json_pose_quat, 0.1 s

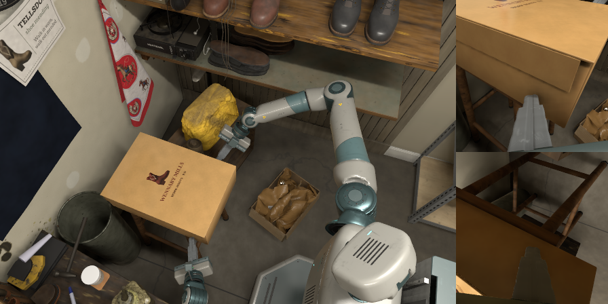R 588 -412 730, 39 53 -75, -90 5 -43, 0. L 557 -58 709, 42 -75 -51, -80 -57 18, 0. Camera 290 192 2000, 18 -46 -87, -94 -34 -2
{"right": {"position": [0.588, -0.412, 0.730], "rotation": [0.349, -0.686, 0.637, 0.038], "gripper": 0.000}, "left": {"position": [0.557, -0.058, 0.709], "rotation": [0.296, 0.791, -0.357, 0.399], "gripper": 0.000}}

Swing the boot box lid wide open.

{"right": {"position": [0.581, -0.434, 0.749], "rotation": [0.360, -0.673, 0.646, 0.006]}, "left": {"position": [0.573, -0.059, 0.716], "rotation": [0.313, 0.732, -0.386, 0.467]}}
